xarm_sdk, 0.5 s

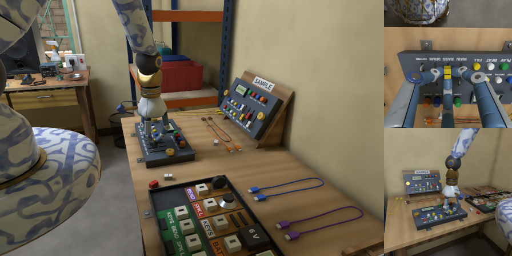R 386 245 44, 0 1 -100, 50 87 1, 14, tips 0 -17 147, 13 7 147, -11 6 146. Base. Camera 270 -465 426, 30 85 -43, 95 -32 1
arm.set_servo_cartesian([386.4, 244.8, 43.8, 179.5, -0.1, 150.3])
arm.set_gripper_position(84)
arm.move_thumb(0.0, -17.2, 147.3)
arm.move_index(13.3, 7.2, 146.8)
arm.move_middle(-11.3, 6.1, 146.1)
base.move(0.0, 0.0, 0.0)

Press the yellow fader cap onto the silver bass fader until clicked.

arm.set_gripper_position(132)
arm.move_thumb(0.0, -20.2, 146.3)
arm.move_index(16.3, 9.2, 145.8)
arm.move_middle(-15.7, 8.8, 146.1)
base.move(0.1, 0.0, 0.0)
